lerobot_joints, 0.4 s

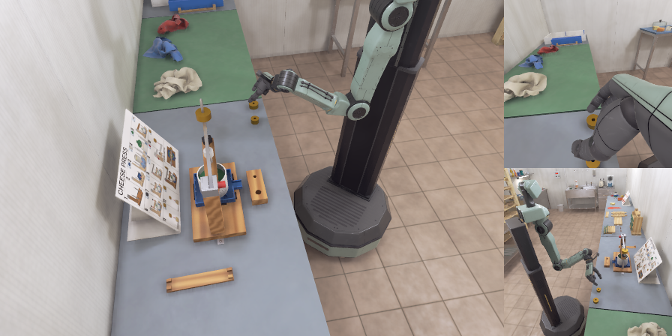R joints 46 1 124 -48 -98 105, 273 -443 1003, 26 -57 -78, -91 -41 -1, 40, tips 20 16 149, 19 97 150, 8 53 90, -13 48 80. Torso joints 698. Base. Camera 1307 311 1969, -53 -39 -75, -58 82 -3
{"j1.pos": 46.1, "j2.pos": 0.7, "j3.pos": 124.2, "j4.pos": -47.6, "j5.pos": -97.8, "j6.pos": 104.6, "grip.pos": 35, "thumb_x.pos": 19.5, "thumb_y.pos": 15.8, "thumb_z.pos": 148.7, "index_x.pos": 19.5, "index_y.pos": 96.8, "index_z.pos": 149.7, "middle_x.pos": 8.0, "middle_y.pos": 52.5, "middle_z.pos": 89.8, "ring_x.pos": -13.5, "ring_y.pos": 48.3, "ring_z.pos": 80.0, "t1.pos": 698.4, "forward.pos": 0.0, "left.pos": 0.0, "turn_left.pos": 0.0}

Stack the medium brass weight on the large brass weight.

{"j1.pos": 53.1, "j2.pos": -0.9, "j3.pos": 113.7, "j4.pos": -49.9, "j5.pos": -94.6, "j6.pos": 117.6, "grip.pos": 34, "thumb_x.pos": 19.4, "thumb_y.pos": 15.3, "thumb_z.pos": 148.7, "index_x.pos": 19.4, "index_y.pos": 97.0, "index_z.pos": 149.7, "middle_x.pos": 8.0, "middle_y.pos": 52.5, "middle_z.pos": 90.1, "ring_x.pos": -13.5, "ring_y.pos": 48.3, "ring_z.pos": 80.3, "t1.pos": 698.4, "forward.pos": 0.1, "left.pos": 0.0, "turn_left.pos": 0.0}
